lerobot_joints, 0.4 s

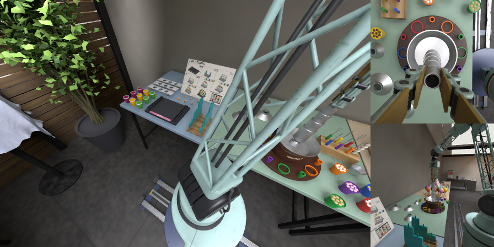R joints 122 12 106 0 62 -111, -296 -516 1150, 0 0 -100, 20 98 0, 27. Torso joints 14. Base. Camera 21 141 1443, 35 -59 -73, -86 -51 0
{"j1.pos": 122.3, "j2.pos": 11.6, "j3.pos": 106.4, "j4.pos": 0.0, "j5.pos": 62.2, "j6.pos": -111.0, "grip.pos": 16, "t1.pos": 13.8, "forward.pos": 0.0, "left.pos": 0.0, "turn_left.pos": 0.0}

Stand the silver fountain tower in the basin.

{"j1.pos": 122.3, "j2.pos": 12.1, "j3.pos": 107.6, "j4.pos": 0.1, "j5.pos": 60.3, "j6.pos": -111.0, "grip.pos": 11, "t1.pos": 13.9, "forward.pos": 0.0, "left.pos": 0.0, "turn_left.pos": 0.0}
